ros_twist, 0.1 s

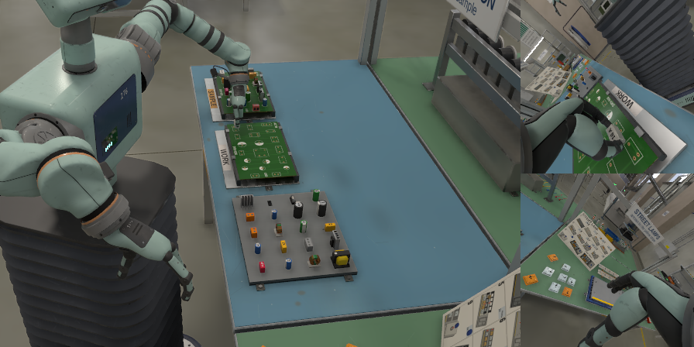R 364 -433 423, 0 0 -100, 100 0 0, 81, tips 13 -10 103, 18 89 104, 3 90 105. L 173 577 60, 0 -1 -100, -42 91 -1, 14, tips 13 -21 104, 13 -59 105, 5 -37 55. Base. Camera 635 -942 1040, -19 78 -60, 96 27 4

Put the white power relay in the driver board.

right_twist: {linear: {x: 0.000, y: 0.000, z: 0.000}, angular: {x: 0.00, y: 0.00, z: 0.00}}
right_gripper: {position: 0.081}
right_thumb: {thumb_x: 0.000, thumb_y: 0.000, thumb_z: 0.000}
right_index: {index_x: 0.000, index_y: 0.000, index_z: 0.000}
right_middle: {middle_x: 0.000, middle_y: 0.000, middle_z: 0.000}
left_twist: {linear: {x: -0.022, y: 0.030, z: -0.029}, angular: {x: 0.00, y: 0.00, z: 0.00}}
left_gripper: {position: 0.000}
left_thumb: {thumb_x: 0.000, thumb_y: 0.000, thumb_z: 0.000}
left_index: {index_x: 0.000, index_y: 0.000, index_z: 0.000}
left_middle: {middle_x: 0.000, middle_y: 0.000, middle_z: 0.000}
cmd_vel: {linear: {x: 0.000, y: 0.000}, angular: {z: 0.00}}
